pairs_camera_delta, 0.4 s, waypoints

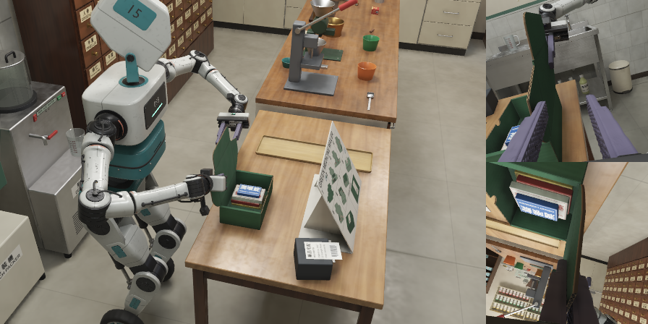R -82 54 1770, 26 -10 96, -97 -4 26, 3. L -68 -74 1966, -22 69 -69, -97 -4 26, 52. Base. Camera 2033, 2 -82 -58

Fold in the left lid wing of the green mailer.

R: position x=+0 y=+0 z=+0 rotation rx=+0.1 ry=+0.0 rz=+0.1 grip=-3 | L: position x=+41 y=+9 z=-25 | base forward=+0 left=+0 turn_left=+0.0
